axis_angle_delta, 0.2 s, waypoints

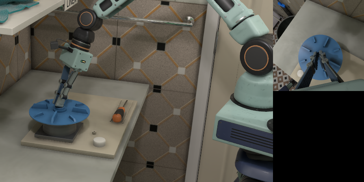R 624 165 137, 17 34 -92, 90 -45 0, 8. Base. Camera -206 1276 752, 41 -83 -38, -88 -47 7

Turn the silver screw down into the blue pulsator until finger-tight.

position: 0.0 0.0 -0.1; rotation: -0.01 0.03 -1.00 23.3; gripper: 0.0
base: 0.0 0.0 0.0
